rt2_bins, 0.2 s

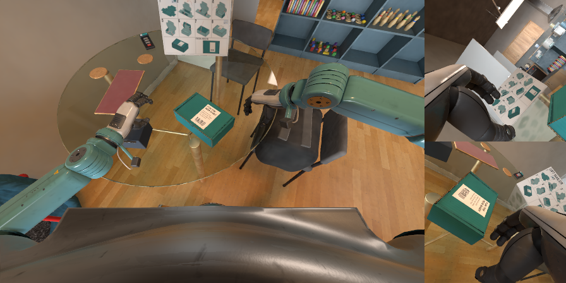R 451 -151 167, 1 0 -100, 78 62 1, 50, tips 15 15 124, 21 79 125, 4 79 125. L 467 224 182, 73 -17 -66, -61 25 -75, 50, tips 15 -15 124, 21 -79 126, 4 -80 125. Base. Head 0 62. Camera 144 0 564, 47 0 -88, 0 -100 0

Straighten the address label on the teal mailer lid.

0 124 109 131 128 128 128 124 128 128 128 128 128 128 128 128 128 128 128 128 128 128 128 123 128 128 128 128 128 128 128 128 128 128 128 128 128 128
